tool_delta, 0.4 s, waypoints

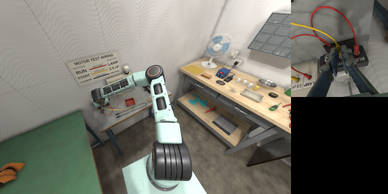R -364 638 531, -30 84 45, -83 1 -56, 10. Camera 717, 0 72 70, 100 0 0

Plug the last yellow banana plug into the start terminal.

R491500506500500500490
